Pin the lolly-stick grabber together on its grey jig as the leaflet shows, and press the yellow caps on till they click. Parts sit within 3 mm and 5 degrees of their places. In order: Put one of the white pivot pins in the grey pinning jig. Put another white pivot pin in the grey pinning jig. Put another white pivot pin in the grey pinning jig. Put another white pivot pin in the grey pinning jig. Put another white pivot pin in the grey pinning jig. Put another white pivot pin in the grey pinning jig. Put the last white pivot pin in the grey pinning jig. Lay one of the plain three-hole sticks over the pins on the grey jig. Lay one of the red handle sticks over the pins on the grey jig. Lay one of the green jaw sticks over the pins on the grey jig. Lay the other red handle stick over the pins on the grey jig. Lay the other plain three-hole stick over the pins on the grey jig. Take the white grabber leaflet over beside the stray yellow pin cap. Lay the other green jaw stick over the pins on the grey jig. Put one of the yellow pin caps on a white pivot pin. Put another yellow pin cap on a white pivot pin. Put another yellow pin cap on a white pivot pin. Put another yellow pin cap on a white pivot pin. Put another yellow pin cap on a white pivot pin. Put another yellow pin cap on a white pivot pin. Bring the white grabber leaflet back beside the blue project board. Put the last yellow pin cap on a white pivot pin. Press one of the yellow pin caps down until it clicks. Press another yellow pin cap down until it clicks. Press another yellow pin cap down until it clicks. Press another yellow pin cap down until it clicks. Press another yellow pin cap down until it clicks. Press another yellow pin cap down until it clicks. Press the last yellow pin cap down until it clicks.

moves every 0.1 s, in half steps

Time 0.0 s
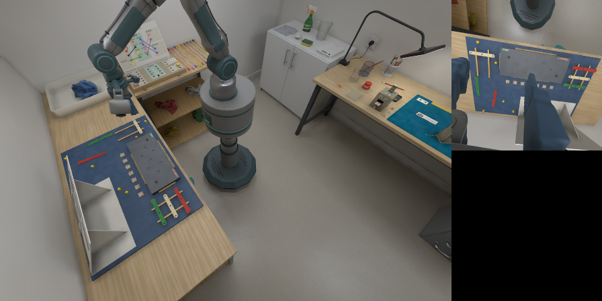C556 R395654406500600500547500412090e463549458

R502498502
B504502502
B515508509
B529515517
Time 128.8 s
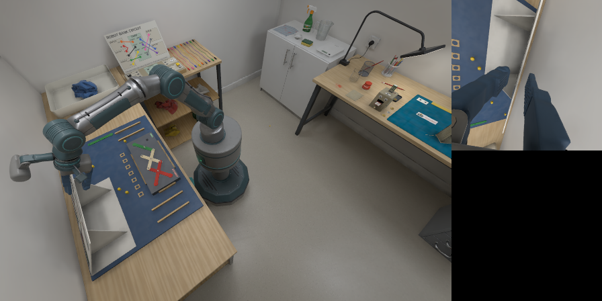C556 R359662315460587471430450449033e443614409

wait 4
R498506500
R494518497500500498500
R489532493
R486536490
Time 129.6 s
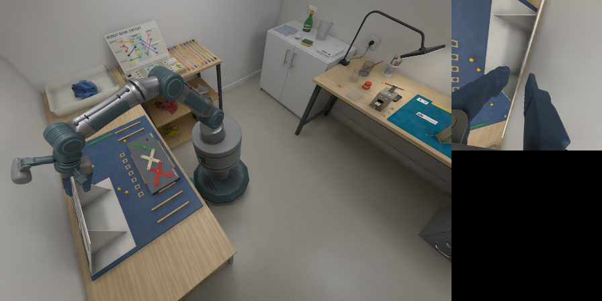C556 R358665314460587471430451449033e442615407

R486536490
R487532492
R489526495
R494520499500500498483
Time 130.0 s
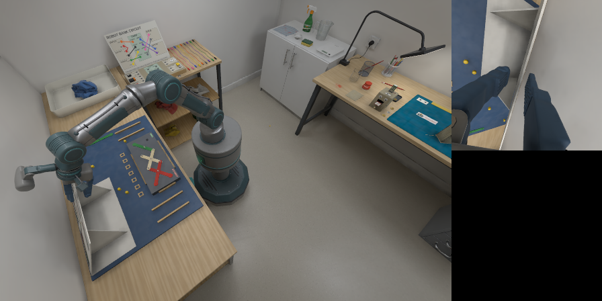C556 R355673311460587471430451449033e440617405

R503516504
R507512507
R509504509
R507500509
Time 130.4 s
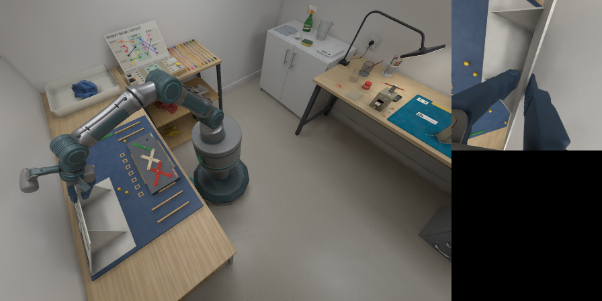C556 R356676312461587471429451449016e440617406

hold
hold
hold
R501500504500500500485
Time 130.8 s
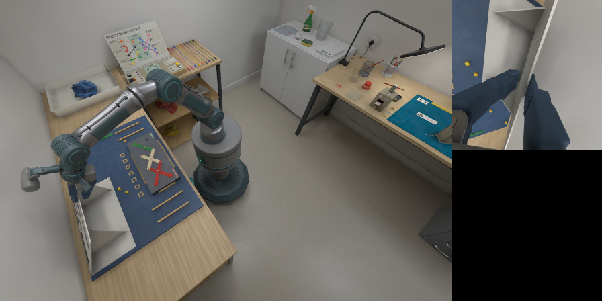C556 R356676312461587470429451449016e440617406

hold
hold
hold
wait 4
R500492502
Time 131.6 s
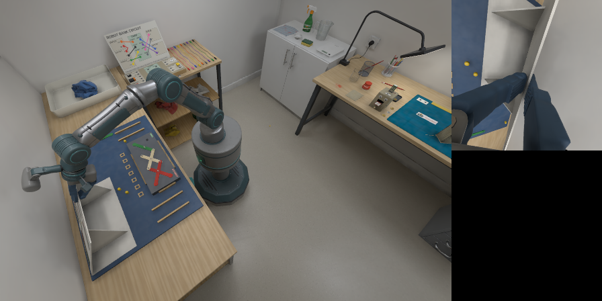C556 R356676312461587470430451449002e440617406

R500486502
R502476502
R503466504
R503460504
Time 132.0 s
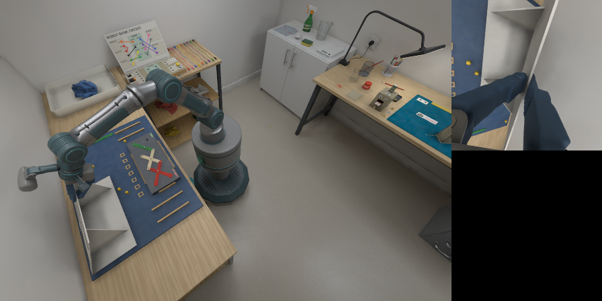C556 R356673312462588471429452448002e440617406

R501456504
R500454502498500502500
R500448502
R503440504
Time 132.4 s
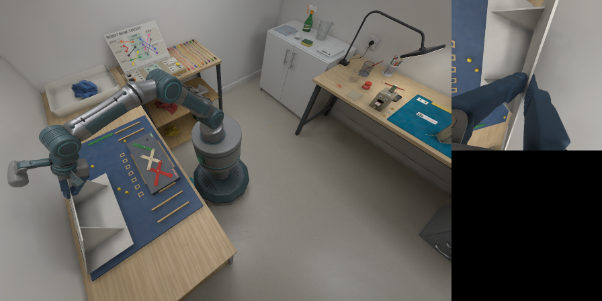C556 R356664312461588471429452448002e440617406

R503436510
R511440523
R522448539
R534464558
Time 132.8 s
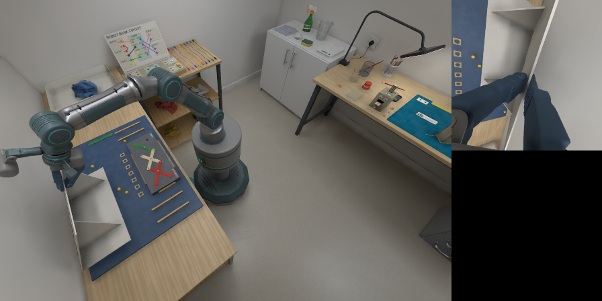C556 R358653316461587471430451448002e442615408

R542478571
R547490576
R547494576
R547498576
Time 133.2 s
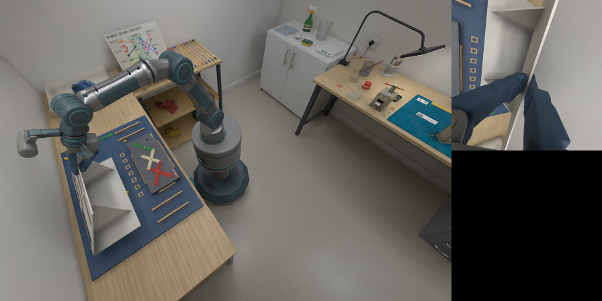C556 R367651330461587470430450449002e453607423

R547496576
R547496574
R545496573
R542496567
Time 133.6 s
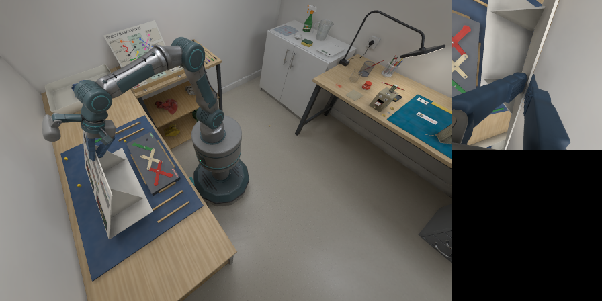C556 R377651345461587470430451449002e464602436

R537494561
R532496554
R527496547
R523496537
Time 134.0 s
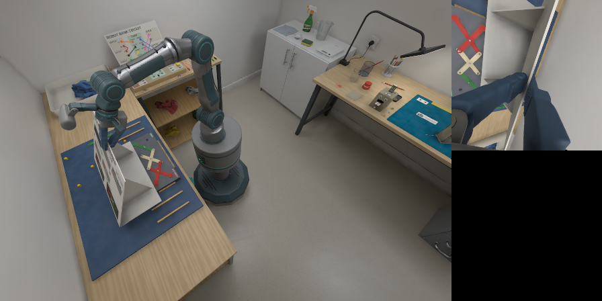C556 R383651356461587470430451449002e472601445

R518496528
R513496518
R508496513
hold
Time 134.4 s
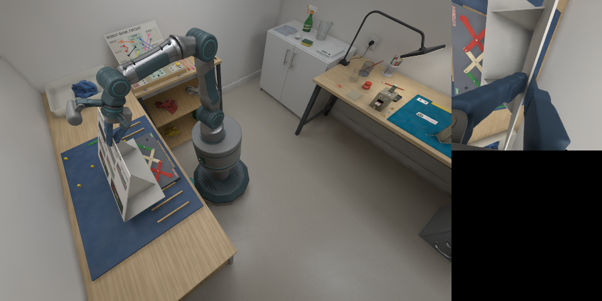C556 R386651360461587471429451449002e475601449

hold
hold
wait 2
B500500501
B500501503
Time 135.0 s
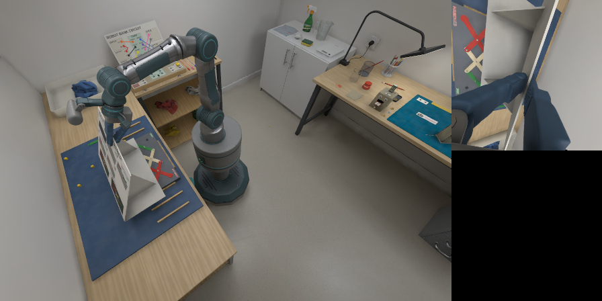C556 R386651360461587471429451449002e475601449

B500501507
B500501511
B500502515
B500503519
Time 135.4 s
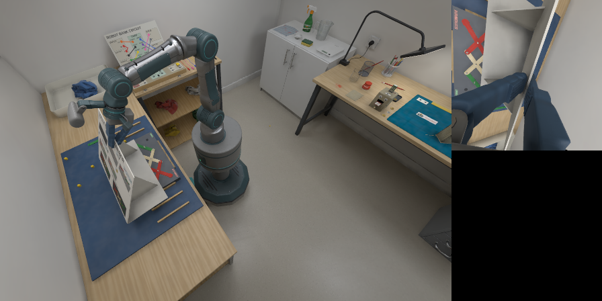C556 R389651357462587469431451447002e476601448

B499503523
B499504527
B499504531
B499505535
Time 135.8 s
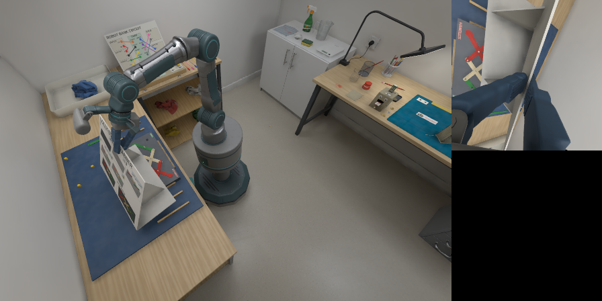C556 R398651349464587467435451442002e477601447

B499505538
B499506542
B499506545
B499507549
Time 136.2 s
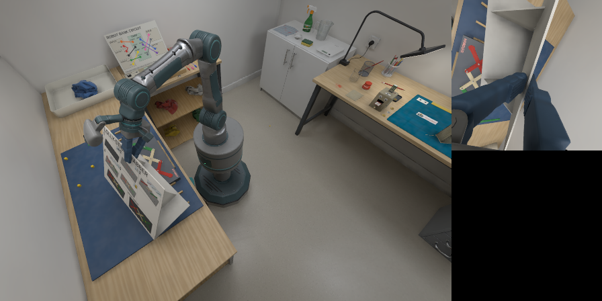C556 R412651339468587463442451434002e479601445

B499507552
B499507556
B498508559
B498509562
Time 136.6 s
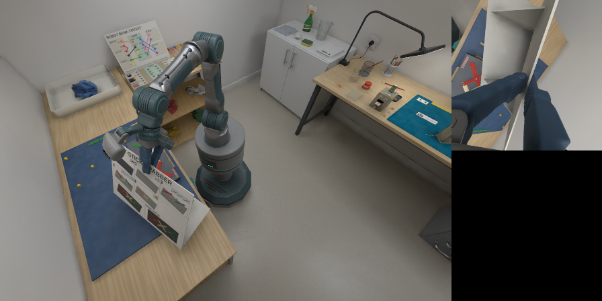C556 R433651327475587458453451426002e483601443

B498509564
B498509567
B498509570
B498510573
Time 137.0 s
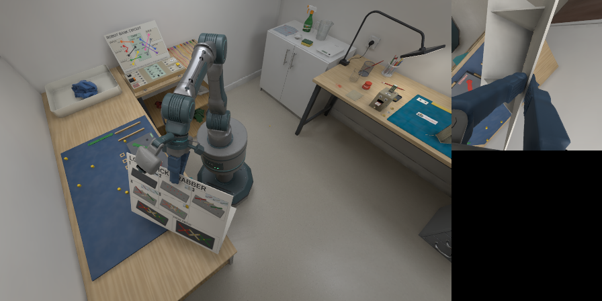C556 R460651318483587454468451419002e488601441

B498510575
B498511578
B498511580
B498511582
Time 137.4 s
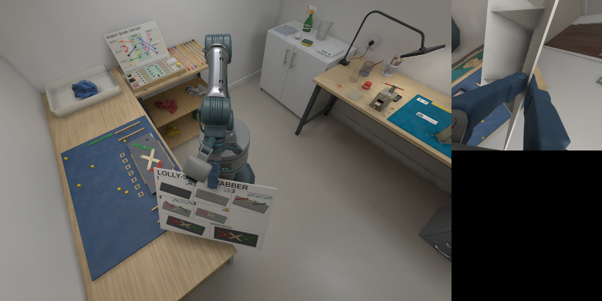C556 R493651314493587452487451414002e494601440

B497511584
B497512586
B497512587
B497512588
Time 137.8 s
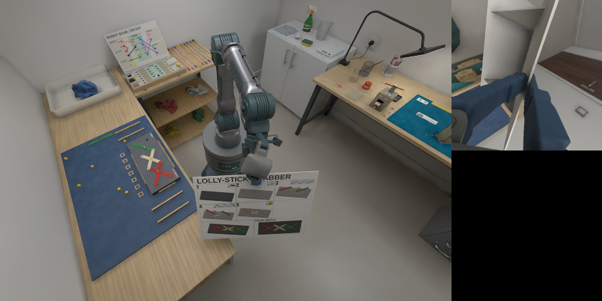C556 R526651317504587451505451413002e500601440

B497512590
B498512591
B498512592
B497513592
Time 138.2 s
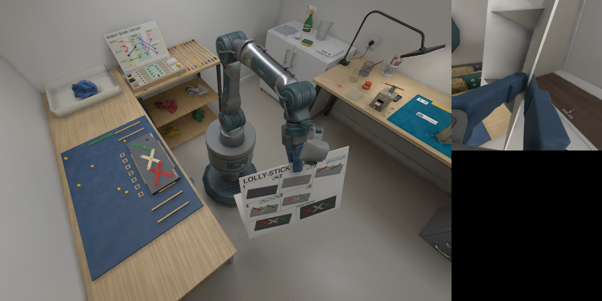C556 R567651332517587454530451418002e506601442

B497513593
B497513594
B497512594
B497513594
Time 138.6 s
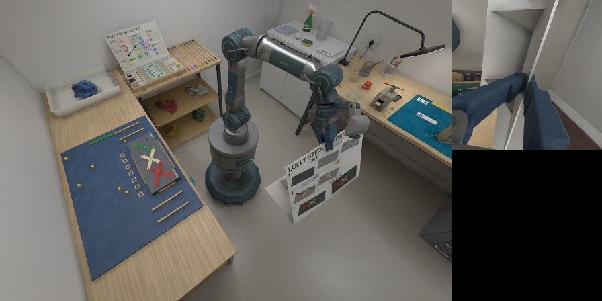C556 R600651356529587461550451429002e512601446

B497513594
B497513594
B497512594
B497512593
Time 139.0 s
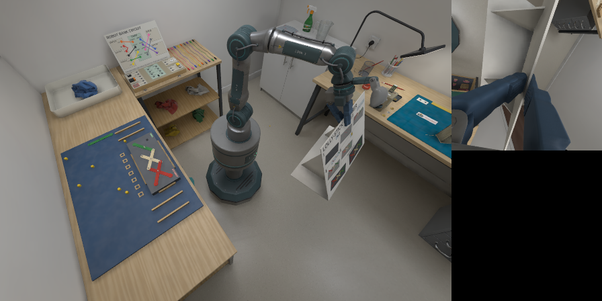C556 R626651387538587470567451444002e517601452

B497513592
B497513591
B497512590
B497512589
